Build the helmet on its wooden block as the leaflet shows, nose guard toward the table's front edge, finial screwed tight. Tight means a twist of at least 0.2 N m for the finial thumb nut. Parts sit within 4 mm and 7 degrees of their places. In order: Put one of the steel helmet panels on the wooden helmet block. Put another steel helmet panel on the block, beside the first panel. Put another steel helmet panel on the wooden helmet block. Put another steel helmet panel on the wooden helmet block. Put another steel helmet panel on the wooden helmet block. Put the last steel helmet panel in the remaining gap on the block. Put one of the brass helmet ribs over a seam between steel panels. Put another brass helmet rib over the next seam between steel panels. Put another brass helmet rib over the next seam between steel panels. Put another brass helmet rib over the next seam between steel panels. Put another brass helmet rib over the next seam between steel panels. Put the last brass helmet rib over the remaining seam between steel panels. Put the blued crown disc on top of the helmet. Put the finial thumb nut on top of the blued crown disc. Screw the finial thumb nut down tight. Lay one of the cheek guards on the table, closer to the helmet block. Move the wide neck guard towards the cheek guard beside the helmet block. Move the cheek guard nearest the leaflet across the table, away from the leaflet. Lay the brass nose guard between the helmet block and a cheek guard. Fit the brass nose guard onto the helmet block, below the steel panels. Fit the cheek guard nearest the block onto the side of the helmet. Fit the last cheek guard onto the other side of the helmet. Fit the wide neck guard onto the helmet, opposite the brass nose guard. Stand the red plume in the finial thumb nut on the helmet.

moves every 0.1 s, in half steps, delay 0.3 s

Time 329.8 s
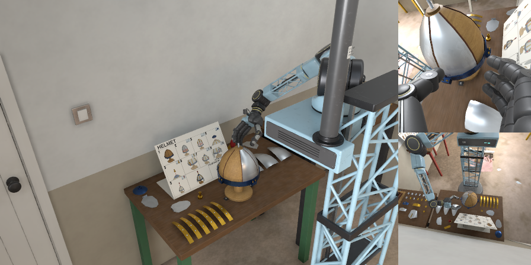C529 R549745656459561432434532568075t500450676i530548678m500548678r470548678e647629648

R504538524510542460500e462450512
R504538524511542462500
R504538524511542462500
R504540524511544462500
R502540522511544464500
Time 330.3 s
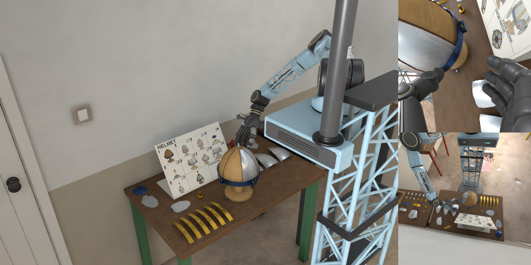C529 R550755663464578449477545586075t500450676i530548678m500548678r470548678e638616651

R502538522514544465500
R504538522516546467500
R504538522517546469500
R504538522517546471500
R506538521517548471500
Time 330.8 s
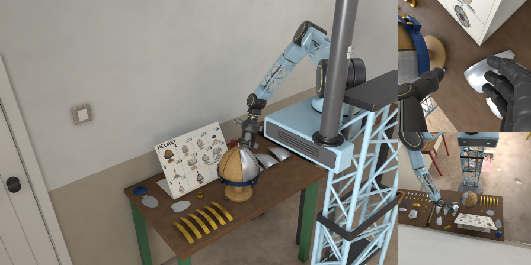C529 R551766670476592469525537589075t500450676i530548678m500548678r470548678e619605654

R505538519520548474500
R505536517521544476500
R504530514518536481500
R503522510513526486500
R503514505508516492500
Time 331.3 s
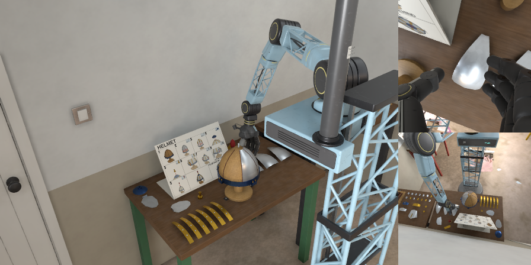C529 R553775676490599489567514572075t500450676i530548678m500548678r470548678e589600652

hold
R500502500501502498500
hold
hold
hold
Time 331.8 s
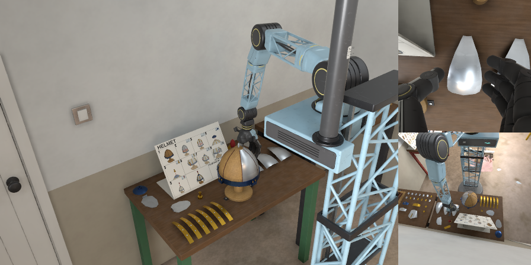C529 R554780679499600500582501557075t500450676i530548678m500548678r470548678e571601647

R502514501502500499500
R504528501
R504532499502500499500
R504528499
R502522499
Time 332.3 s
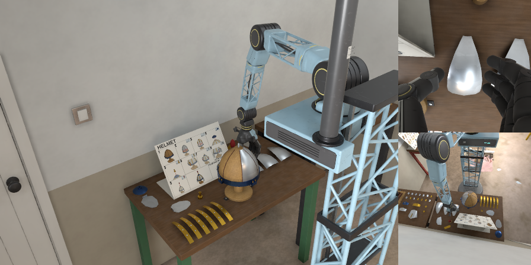C529 R554781679500600501582500557075t500450676i530548678m500548678r470548678e569602646

R502520499
R500512500
hold
hold
Rt500502500i500498500m500498500r500498500
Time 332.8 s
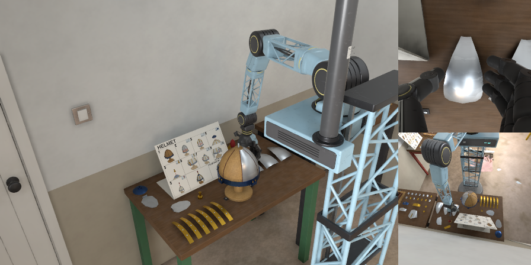C529 R554788679500600501582499557075t500450676i530548678m500548678r470548678e569609646

Rt500505500i500495500m500495500r500495500
Rt500509500i500491500m500491500r500491500
Rt500511500i500489500m500489500r500489500
Rt500512500i500488500m500488500r500488500
R500500500t500512500i500488500m500488500r500501500
Rt500512500i500488499m500488500
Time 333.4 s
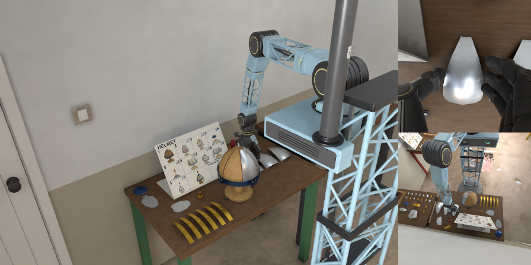C529 R555789679500600501582499557067t500453676i530544678m500544678r470545678e569609646

Rt500512500i500494500m500501500r500503499
Rt500506499i500495499m500501499
Rt500507499i500497500m500500499
Rt500503499i500499500m500497499
Rt500512496i500495498m500491498r500493499
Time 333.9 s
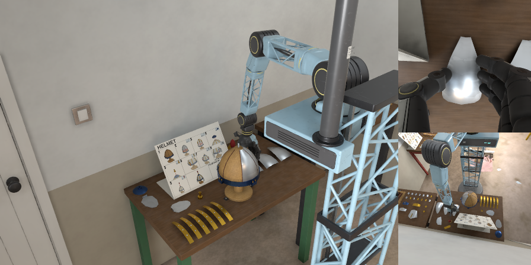C529 R554788679500600501582499557047t500465677i530527678m500535679r470542678e569609647

Rt500523492i500491497m500485497r500488498
Rt500530488i500487495m500481495r500483497
Rt500529489i500490497
hold
Ri500499500
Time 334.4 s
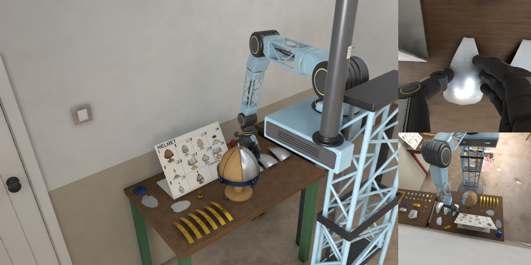C529 R555789679500600501582499557046t500469676i530520676m500538679r470544678e569609647

Rt500526490
hold
R500496500
R500486500
R500470500500498500500
R499452498498492499500
R498440494493482498500e518448504
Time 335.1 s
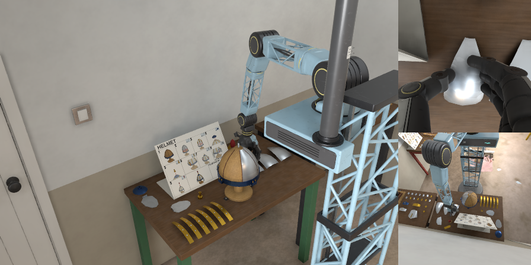C529 R555789679500600502582499557045t500470675i530513674m500539679r470545678e569609646

R495442489487468497500
R494452483481454499500
R489458480477448500500
R487458481478446502500
R483458482476446504500
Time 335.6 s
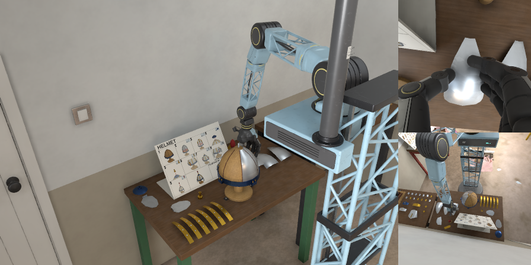C529 R554777678501600498575501567045t500470675i530513674m500539679r470545678e572599647

R480460480475446509500
R479462483474448511500
R477464483474448513500
R475464484473450515500e549524512
R475464484474450517500e549530512
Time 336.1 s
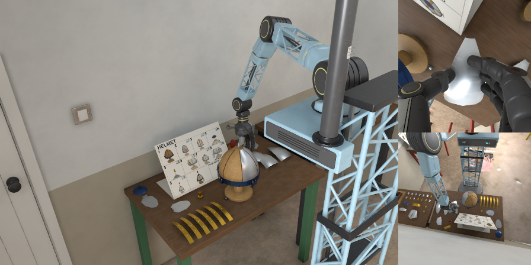C529 R550767672504598480536517592045t500471675i530513674m500539679r470545678e582595650

R478466485475450521500e540532510
R475468484475452521500e529534507
R473466484475452523500
R471464485475454523500
R471464485475454523500
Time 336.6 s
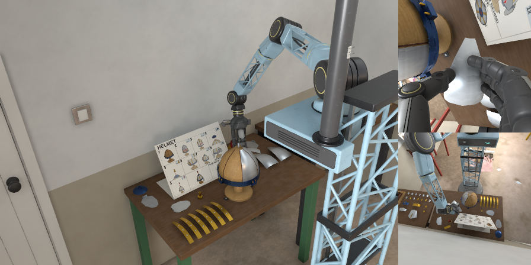C529 R544758668504592461488539591045t500471675i530513674m500539679r470545678e594600652

R471464483476454525500
R471466483476454525500
R473466484476454525500
R475466482474454526500
R472466480474454526500e478542495
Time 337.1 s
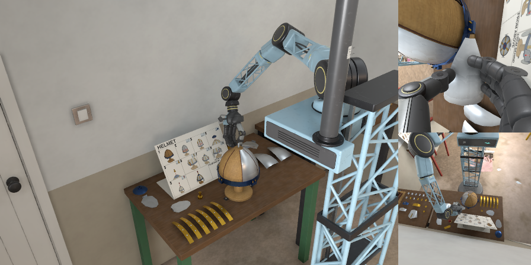C529 R537749663506583444444549567045t500471675i530513674m500539679r470545678e597608653

R474470478474456526500e474544494
R475472476473456524500e471544491
R479476475471456524500e464544489
R480478472471456524500
R482482470469456523500
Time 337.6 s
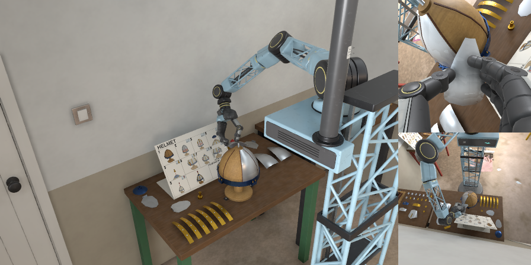C529 R530740658513571431413542527045t500471675i530513674m500539679r470545678e592617652

R483484467468454521500
R485488465468456519500
R486492464467456517500
R488496462465458515500
R490498461466460513500
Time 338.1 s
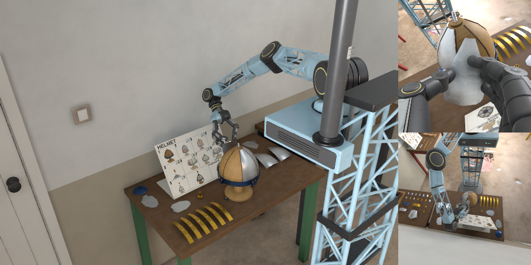C529 R526735651529556422405523481045t500471675i530513674m500539679r470545678e581628649

R492500469473470509500e439524471
R494500479481478505500
R497500488490488503500
Re482498494
R502498499
